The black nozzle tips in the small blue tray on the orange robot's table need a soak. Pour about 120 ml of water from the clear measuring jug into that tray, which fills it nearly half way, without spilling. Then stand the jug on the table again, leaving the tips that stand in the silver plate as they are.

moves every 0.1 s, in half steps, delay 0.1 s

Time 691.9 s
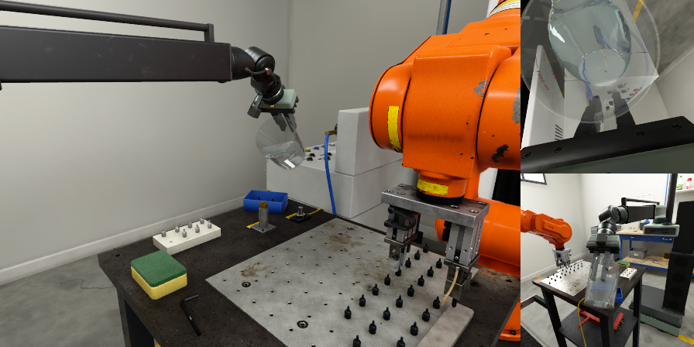C516 R521535495535566567411501546022e478490435

R500496497503500500500
R500496497
R498496496501500498500
R497496498
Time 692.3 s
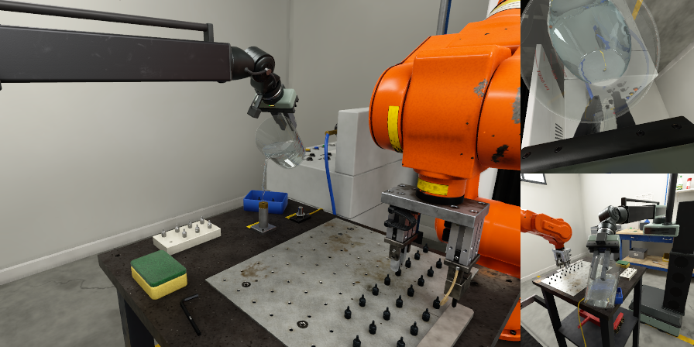C516 R521534495535565567411500546022e478490434

R497496498
R498496499503500500500
R500496497
R498496496
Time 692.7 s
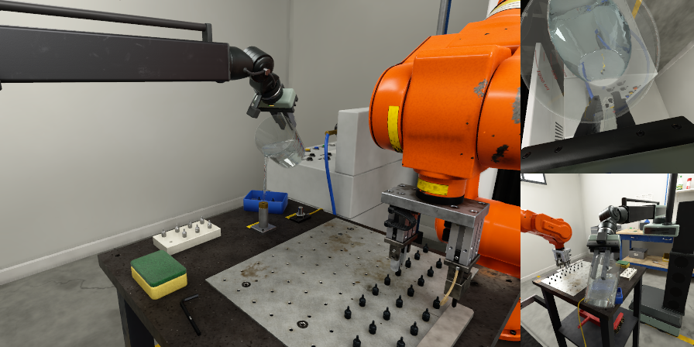C516 R521533495535564568411500546022e477490433

R498496496501500498500
hold
R500496497
R500496497503500500500
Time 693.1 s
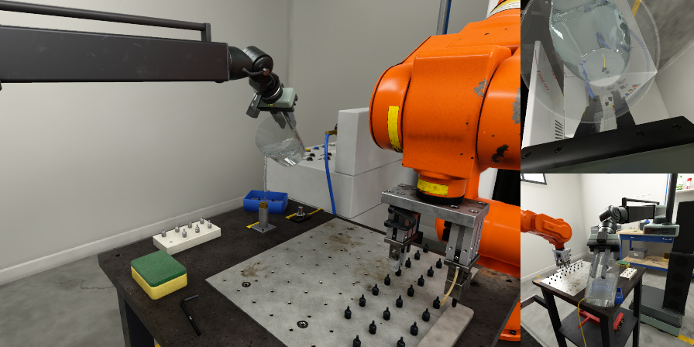C516 R521533495536563569411500546022e477490433

hold
R497496498
R497496498501500498500
hold
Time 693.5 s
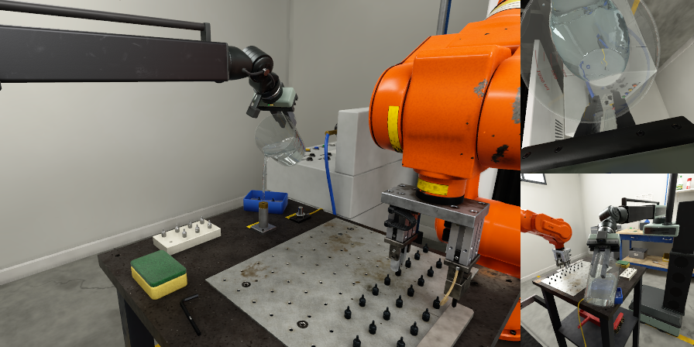C516 R520532495536562570411500546022e476490432

R500496497501500498500
R500496497503500500500
hold
R500506500496500502500
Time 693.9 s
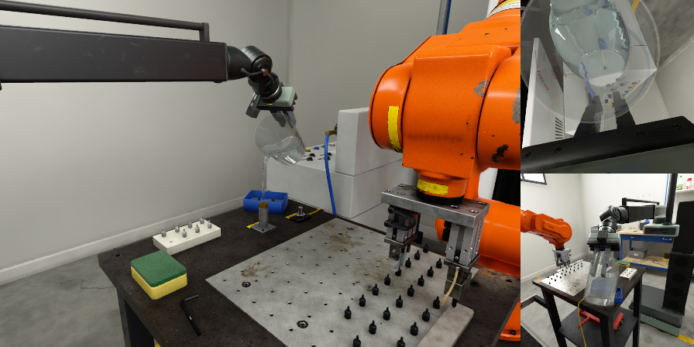C516 R520532495536561570411500546022e476490432

R500518503490500503500
R493532500484500508500
R484542491477500511500
R472546480474500513500
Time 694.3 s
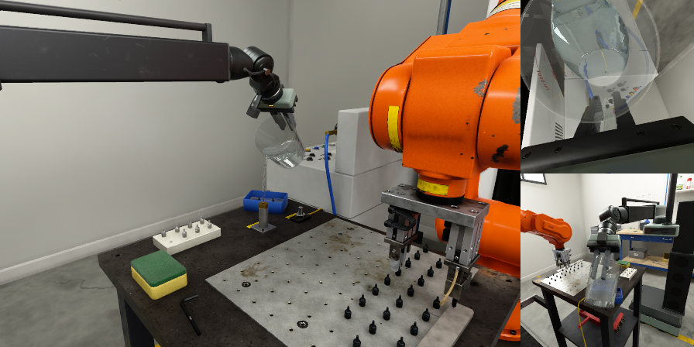C516 R520536495533568565411500546022e478490436

R464546472474500513500
R465538470477500511500
R471528475483500510500
R480518483487500508500
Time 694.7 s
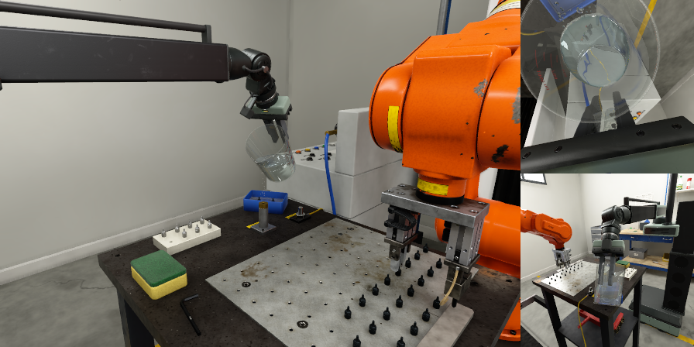C516 R514544490528580553411501546022e476491438

R488510489492500504500
R493504495496500502500
hold
hold
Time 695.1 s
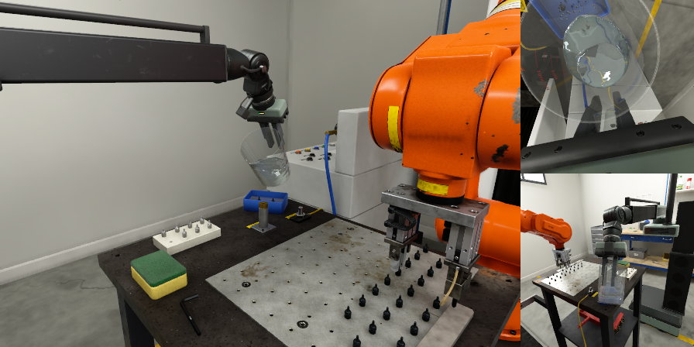C516 R511547488525584548411500546022e475491439

hold
hold
hold
hold
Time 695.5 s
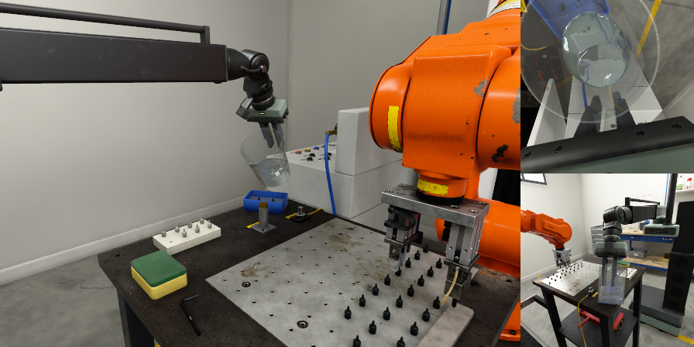C516 R511547488525584548411500546022e475491439

hold
hold
R500498500
hold
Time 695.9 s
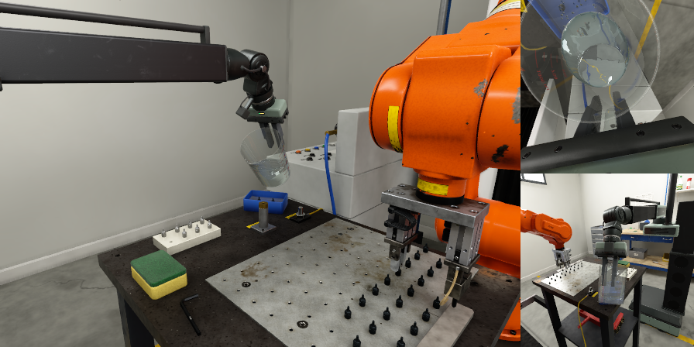C516 R511547488525584548411500546022e475491439

hold
hold
hold
hold
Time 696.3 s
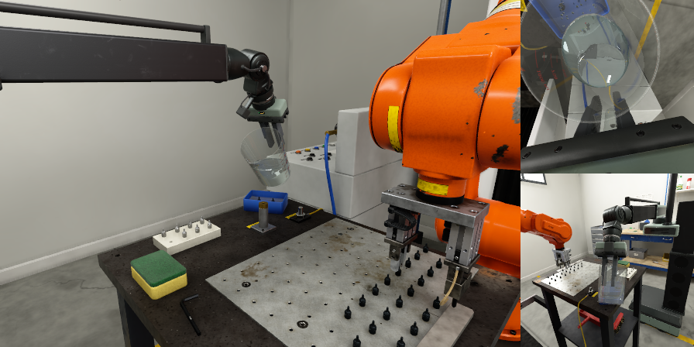C516 R511547488525584548411500546022e475490440

hold
R500494497
R500480497e500484497
R500462497e498466499
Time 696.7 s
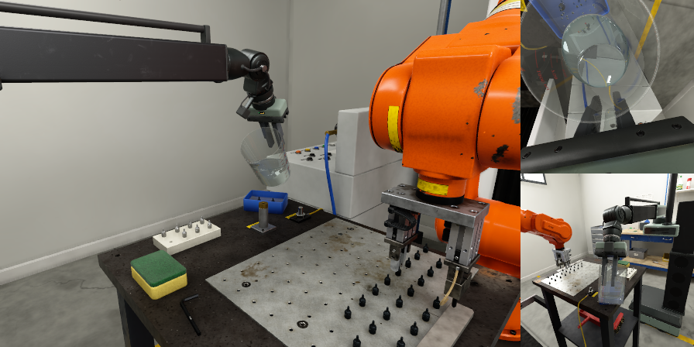C516 R511547488525584548411500546022e475490440

R498448499e497456498
R498442499e496452495
R498446499e497454498
R500458497e500458503
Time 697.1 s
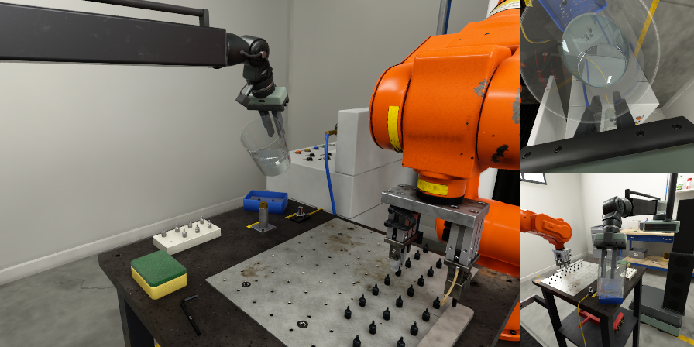C516 R511536488525583549411500546022e475479439

R498474499e504474505
Re500492503
R498500499
hold
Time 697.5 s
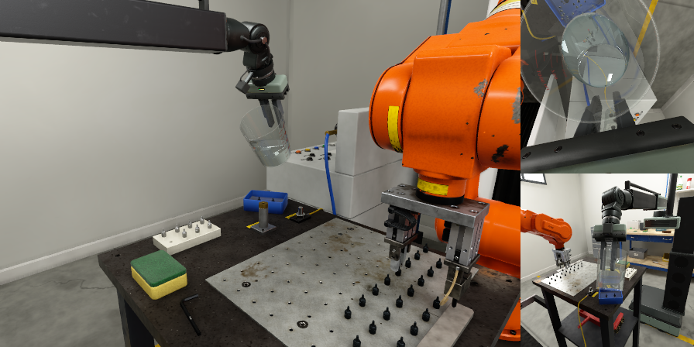C516 R511532488525584548411500546022e475475440

hold
hold
R501500496
R501502491497500500500
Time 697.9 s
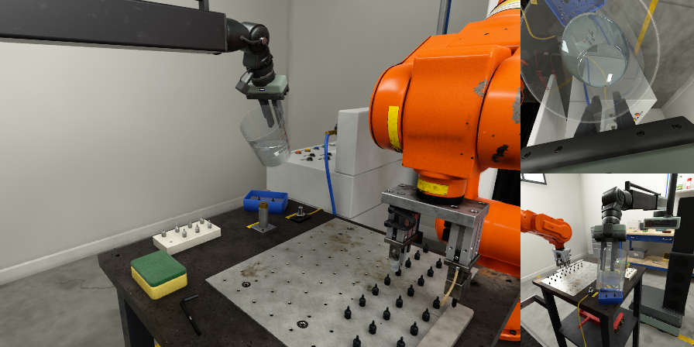C516 R511532488525584548411500546022e475475439

R501506478493502503500
R501510467492504504500
R503514448488504506500
R504518432484506508500
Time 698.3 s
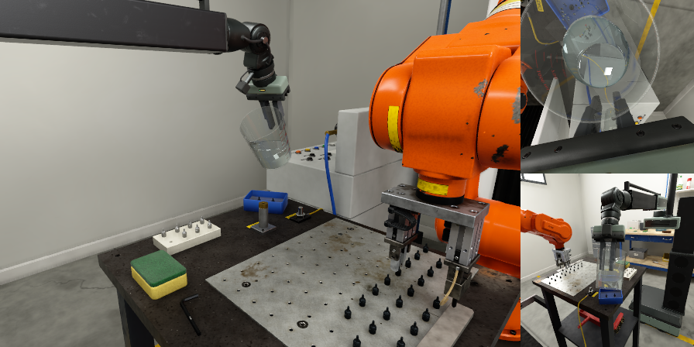C516 R512533483524586544412500547022e477475437

R502522418480506511500
R499522411479508512500
R494520408478508514500
R493518407476508513500
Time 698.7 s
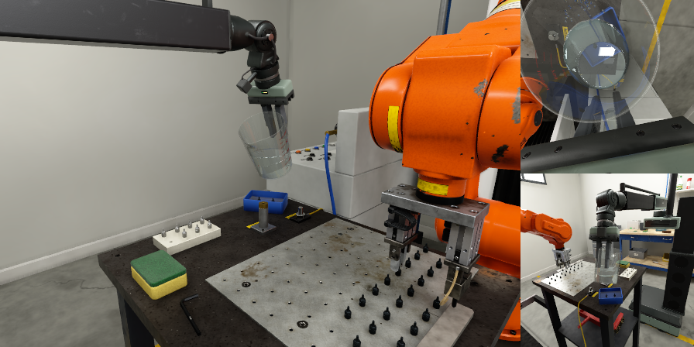C516 R512538466519593531414500552022e480475429

R490516407475508514500
R489514409477508515500
R487512408477508515500
R487510405477508515500
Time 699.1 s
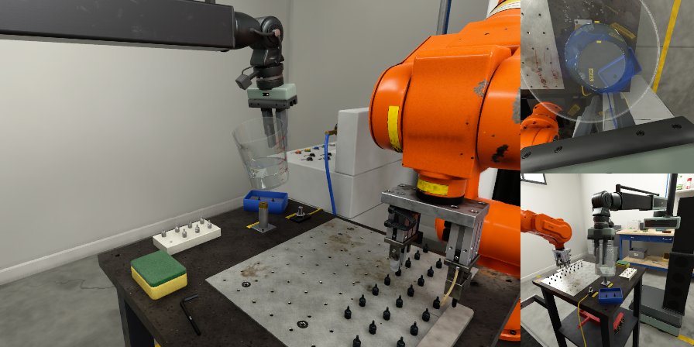C516 R510541450512598517417500556022e482475423

R484506405480508515500
R482502404480508515500
R483500402480510515500
R485498404480510515500
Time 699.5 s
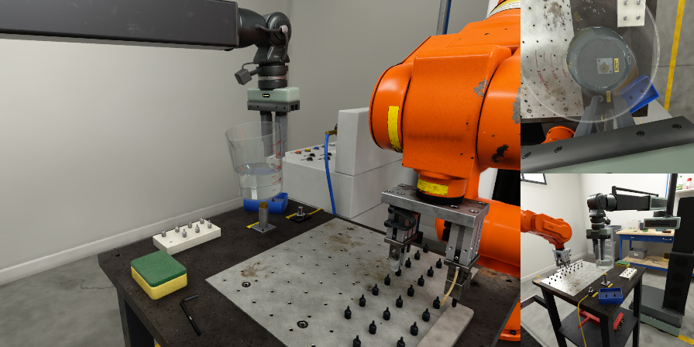C516 R507542427501600501421500561022e485475412

R490498403484512513500
R496496402487514511500
R506496401493516507500
R513496406495516504500
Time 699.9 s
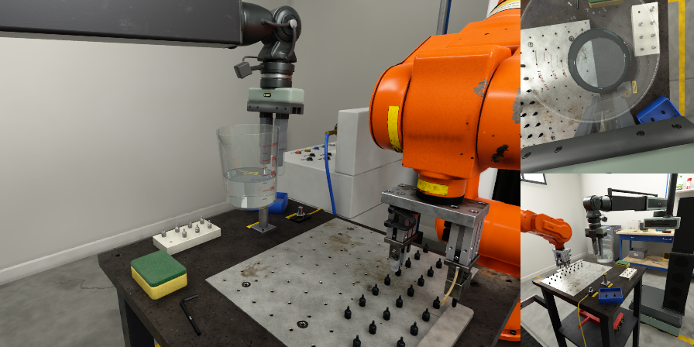C516 R506542407493599492427500568022e489475398

R515498413496516502500
R512498420497514500500
R507498439499512502500
R504498456498510503500
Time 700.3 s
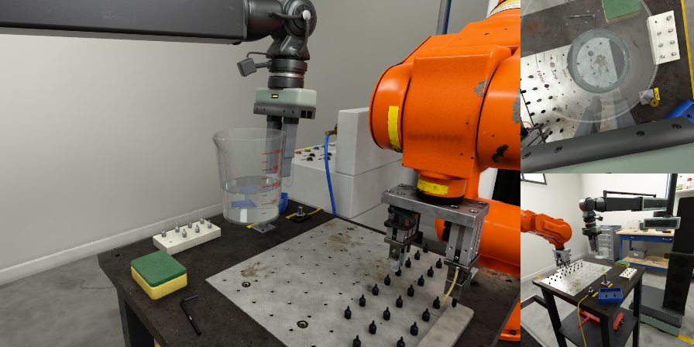C516 R508542392492599492434501575022e491475386

R503498475
R502498487
hold
hold
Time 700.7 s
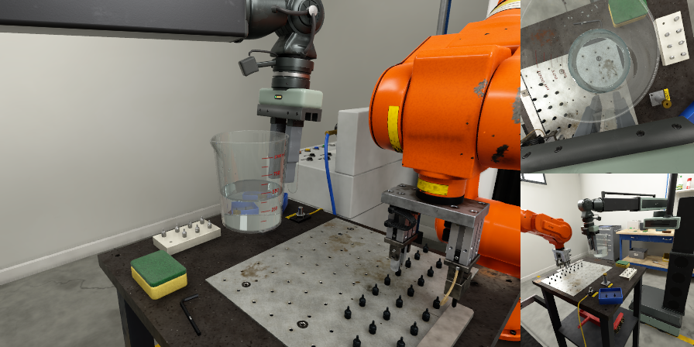C516 R509542385491599492437500578022e492475380

hold
R498502499e502506501
R498512499e502516501
R498528499e502530501
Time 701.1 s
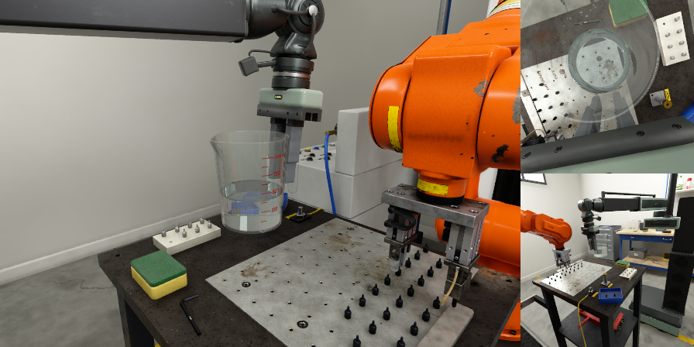C516 R509543385491599492437500578022e492477380

R500544500e500540500
R500554500e498546499
R500554500e500546500
R497554500e500546500
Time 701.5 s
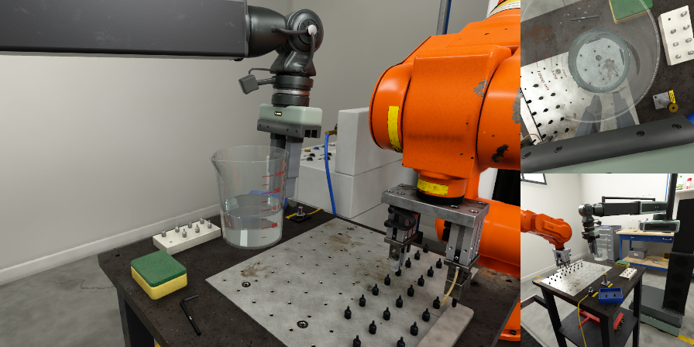C516 R509551385491599493437500578022e492486380

R497554500e500544500
R498554499e500546500
R500554500e502546501
R500554500e502546501
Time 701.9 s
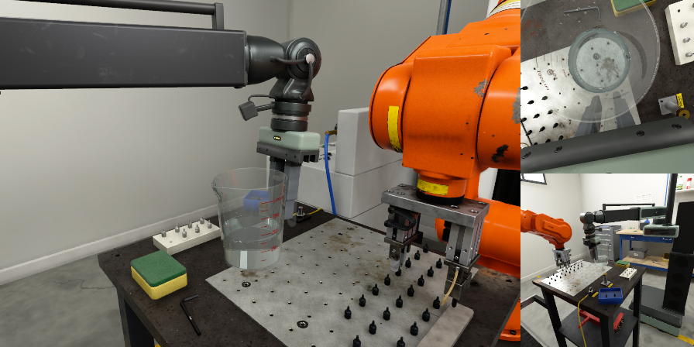C516 R509561385491599493437500578022e492496380

R498548499e502546501
R498536499e505542503
R498518499e503522502
Re502506501
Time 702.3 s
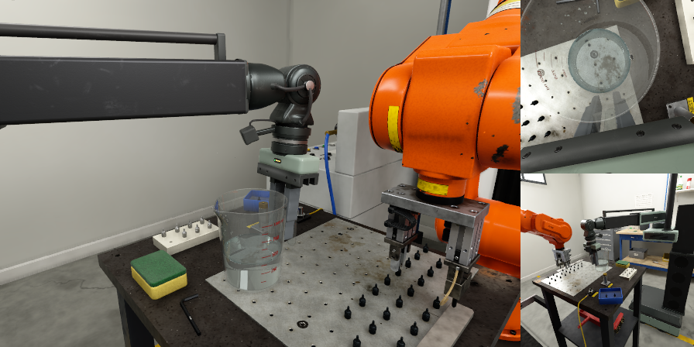C516 R509570385491599492437500578022e492503380

hold
hold
R500502500501500498540
R500502500500500500540
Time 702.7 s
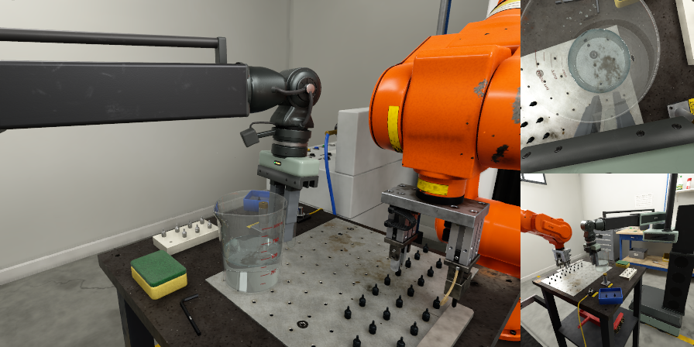C516 R509570385490599492437500578022e492503381

R502504501500500500540
R502502501500500500540
R498500499500500500521
hold
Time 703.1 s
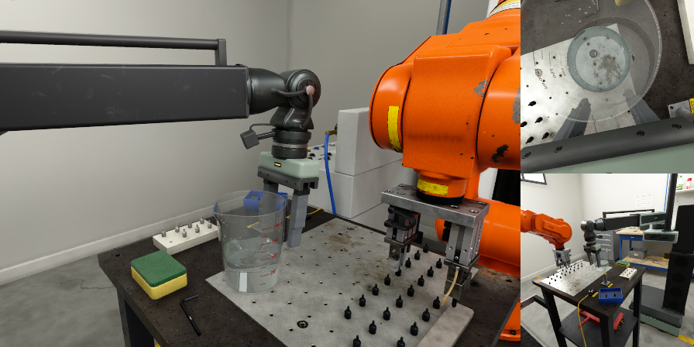C516 R509570385491599492437500578062e492504381

hold
R503498502
R510498507
R522500518
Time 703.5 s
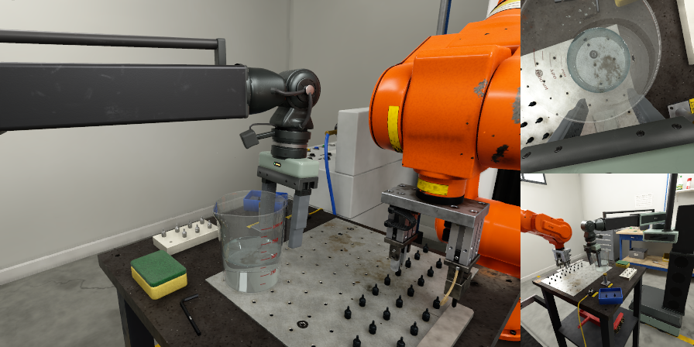C516 R509570385491599492437500578070e493504381

R535500527
R541500532
R541500532
R530500524
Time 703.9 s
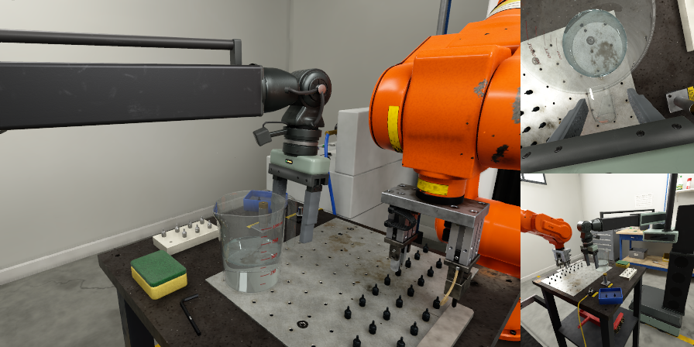C516 R515570390491599492437500578070e499504385

R517500514
hold
R502500501
hold
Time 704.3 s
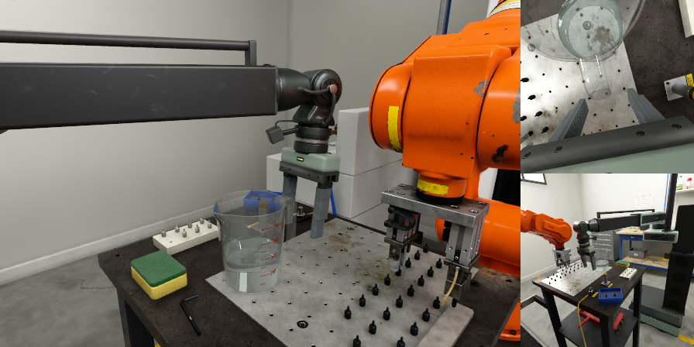C516 R520570394491599492437500578070e503504389

hold
hold
hold
hold
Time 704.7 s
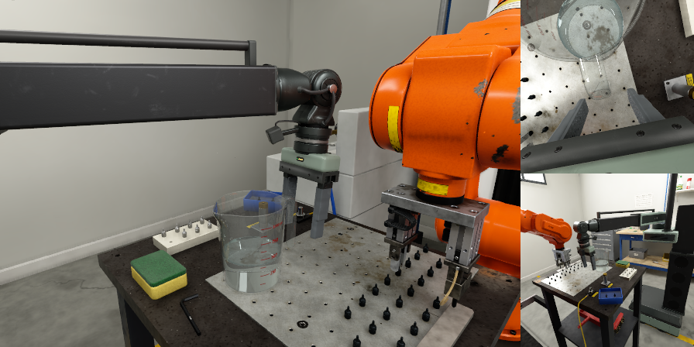C516 R520570394491599492437500578070e503504389

hold
R500498500
R500488500e502488501
R500472500e502474501
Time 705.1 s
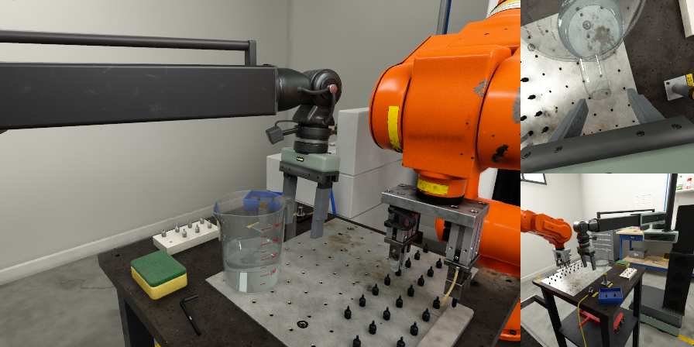C516 R520570394491599492437500578070e503504389

R500458500e502460501
R500446500e503454502
R500440500e505454503
R500440500e503454502
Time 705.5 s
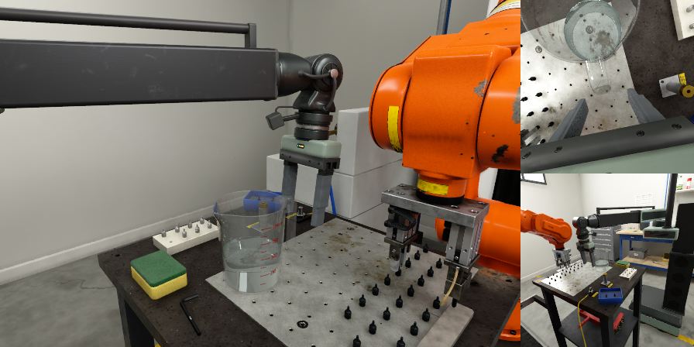C516 R520563394491599492437500578070e503496389

R500440500e502454501
R500440500e502454501
R500442500e502454501
R500442500e500454500
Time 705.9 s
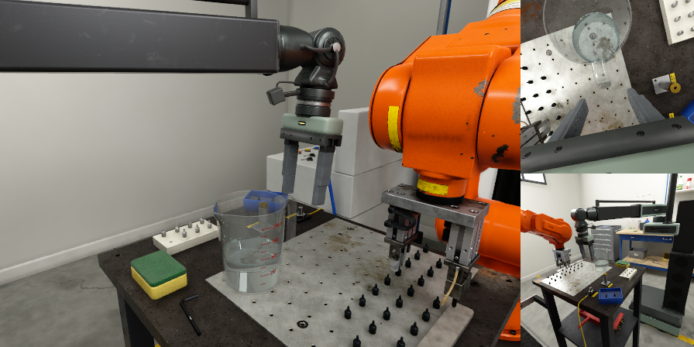C516 R520551394490599491437500578070e503484389

R500442500e500454500
R500446500e500454500
R500454500e498454496
R500470500e500470497
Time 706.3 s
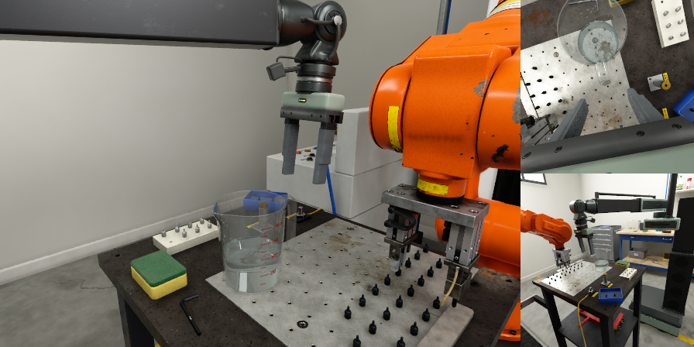C516 R520543394490599492437500578070e503476389

hold
hold
hold
hold
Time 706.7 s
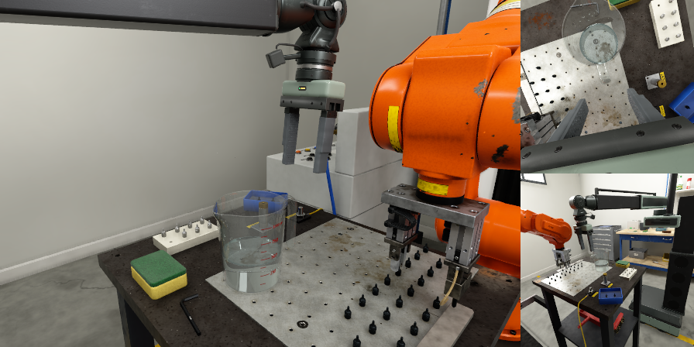C516 R520539394491599492437500578070e503472389

hold
hold
hold
hold
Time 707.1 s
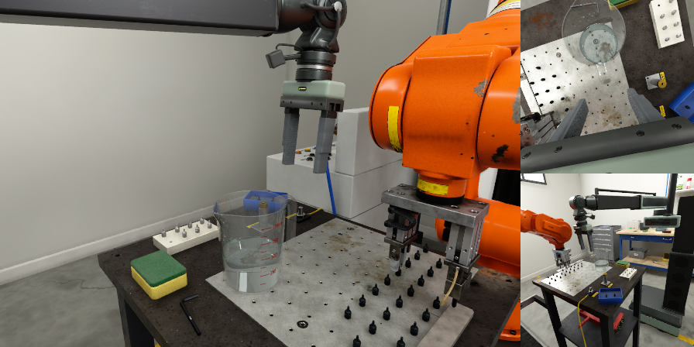C516 R520539394491599492437500578070e503472389

hold
hold
hold
hold
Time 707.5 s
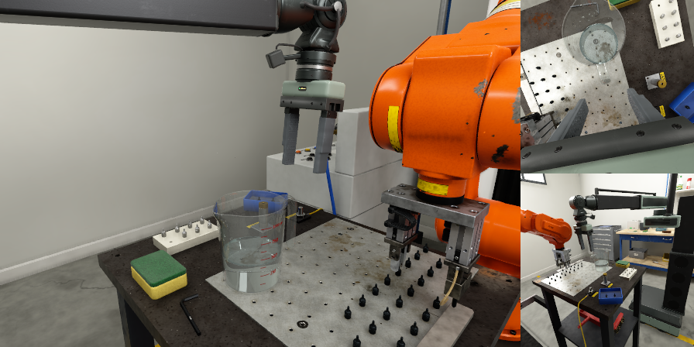C516 R520539394491599492437500578070e503472389

hold
hold
hold
hold
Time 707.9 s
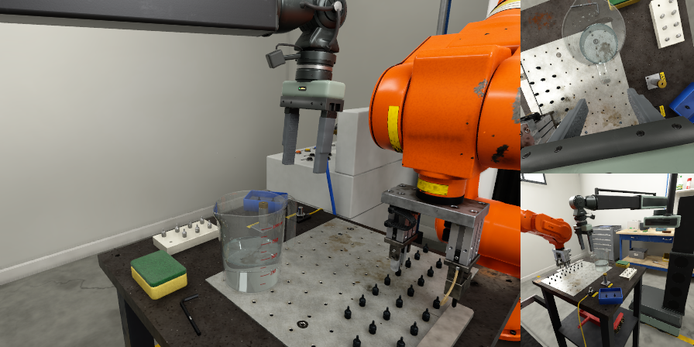C516 R520539394491599492437500578070e503472389

hold
hold
hold
hold
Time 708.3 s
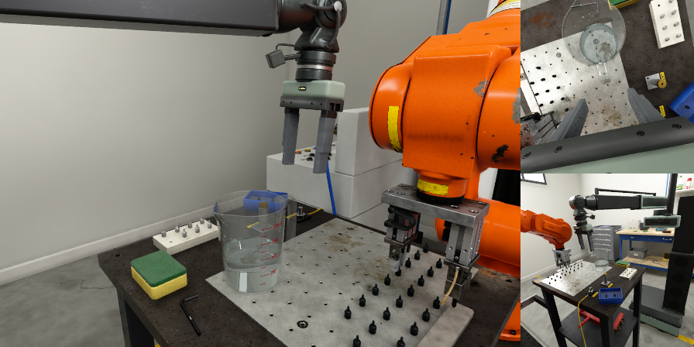C516 R520539394491599492437500578070e503472389

done
